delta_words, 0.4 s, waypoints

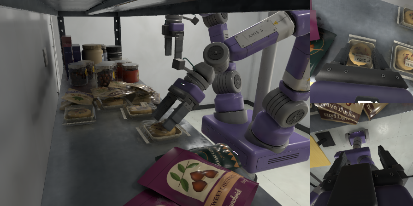R 75 137 984, 0 100 0, -32 0 95, 94. L 22 258 586, -66 70 -28, -39 0 92, 64. Camera 1549, 0 34 94, 100 -1 0

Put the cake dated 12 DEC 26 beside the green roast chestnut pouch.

R right 1 L right 49 down 2 near 4 cw 2 close 3
